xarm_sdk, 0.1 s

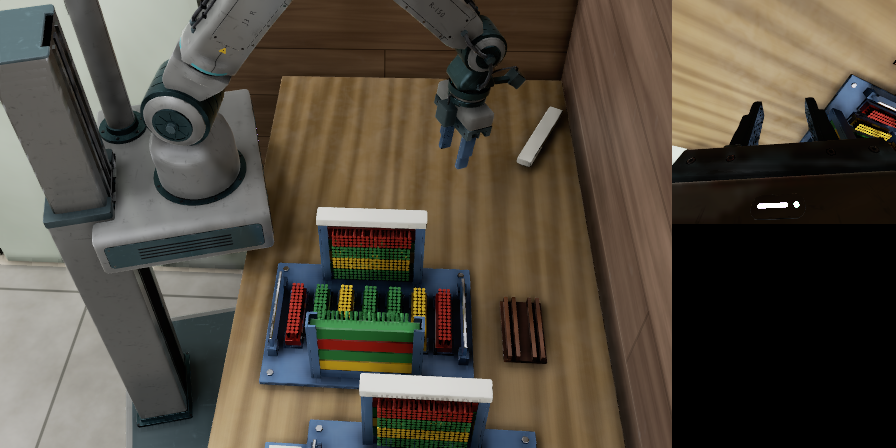R 509 -58 967, -12 -2 -99, 24 -97 -1, 47. Base. Camera 166 -1020 1928, 8 65 -75, 98 -18 -4
arm.set_servo_cartesian([508.8, -57.8, 967.2, -179.7, 6.9, 14.1])
arm.set_gripper_position(367)
base.move(0.0, 0.0, 0.0)

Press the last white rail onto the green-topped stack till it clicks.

arm.set_servo_cartesian([554.5, -27.4, 951.2, -179.8, 5.5, 21.1])
base.move(0.1, 0.0, 0.0)
